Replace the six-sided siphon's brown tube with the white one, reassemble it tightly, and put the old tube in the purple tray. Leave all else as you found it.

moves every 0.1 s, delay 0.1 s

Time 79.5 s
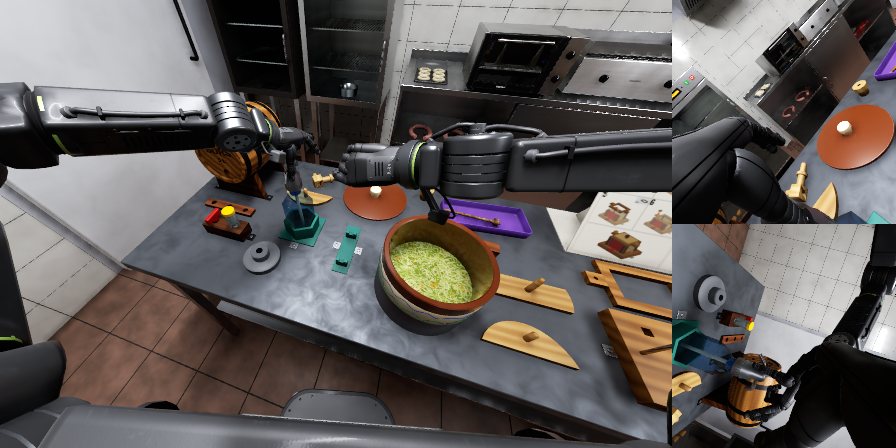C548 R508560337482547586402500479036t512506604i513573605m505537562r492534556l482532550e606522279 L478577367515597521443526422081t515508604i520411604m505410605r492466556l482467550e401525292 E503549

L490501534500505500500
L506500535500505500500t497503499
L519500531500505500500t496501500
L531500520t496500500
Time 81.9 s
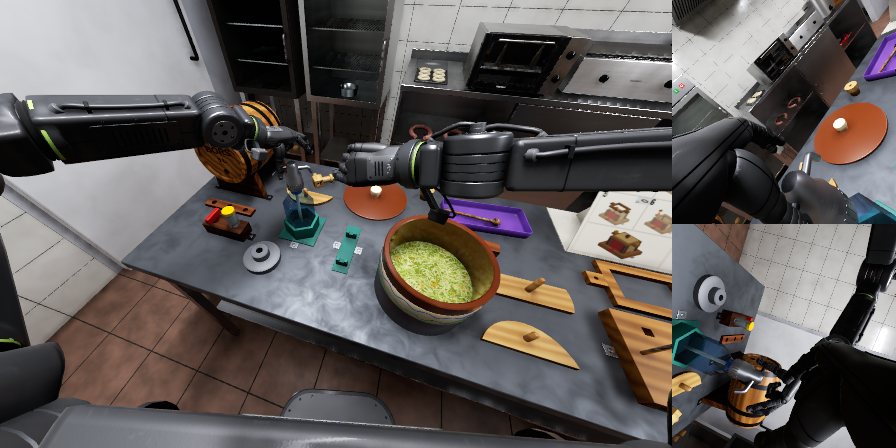C549 R508560337482547586402500479036t512506604i513573605m505537562r492534556l482532550e606522279 L473577369517597519436526427081t513512603i520411604m505410605r492466556l482467550e399527292 E503549

L501500499t498499500
hold
Lt498501499
Lt498502499
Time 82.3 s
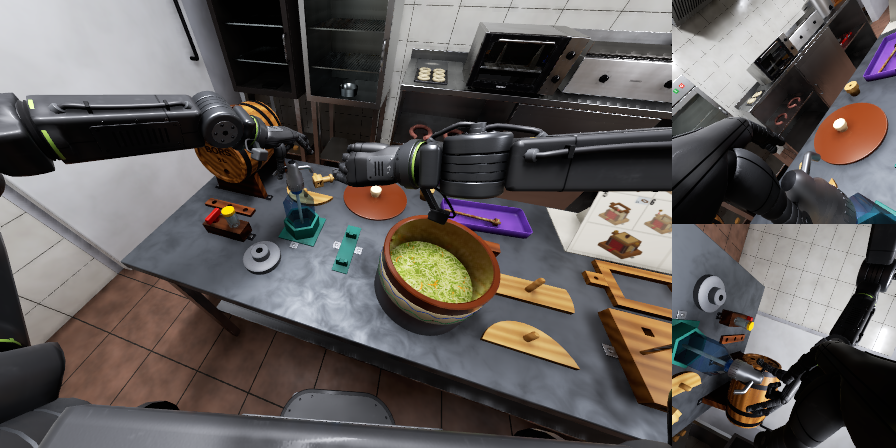C548 R508560337482547586402500479036t512506604i513573605m505537562r492534556l482532550e606522279 L474577369517597519436526427081t512512602i520411604m505410605r492466556l482467550e399527292 E503549

Lt498502499
Lt498501499
hold
L499500498499499501500t500490503i500505501m500506500
L499501497497498502500t501483504i500511501m500511500
L499502496494497504500t501484504i500513501m500511500
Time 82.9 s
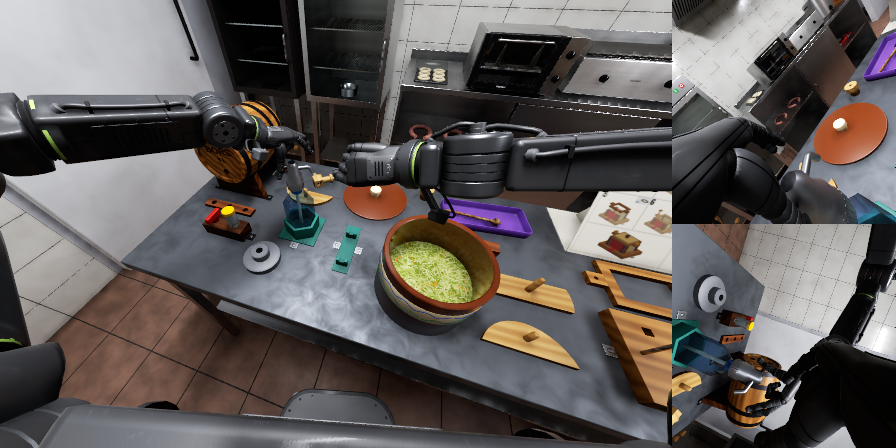C549 R508560337482547586402500479036t512506604i513573605m505537562r492534556l482532550e606522279 L474577369517597519437525427081t512514601i520413605m505412606r492466556l482467550e399527292 E503549

L499503495492495507500t500489502i500510500m500511500
L498504494490494508500i500503500m500505500
L498504492488493510500t499497499i500503500m500504500
L498504492488493509500i500499500m500501500
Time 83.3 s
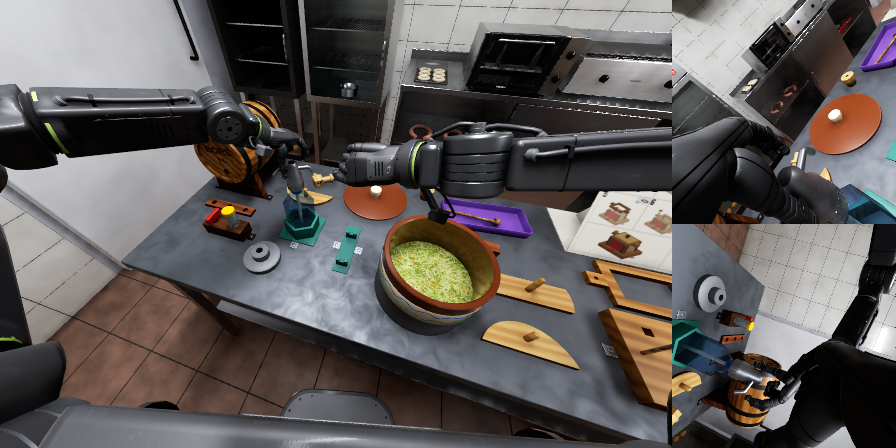C549 R508560337482547586402500479036t512506604i513573605m505537562r492534556l482532550e606522279 L473579367510599512439516423058t514496606i520426606m505425606r492466556l482467550e401525293 E503549

L498503493490494508500i500504500m500505499r500500499l500500499
L499502495493500506500t500490500i500509499m500509498r500500498l500500498
L500501497497509503500t500498500i500501500m501500500r499500500l501500500
L500500498499517501500t500494500i500501500m500501501r499500500e500510505
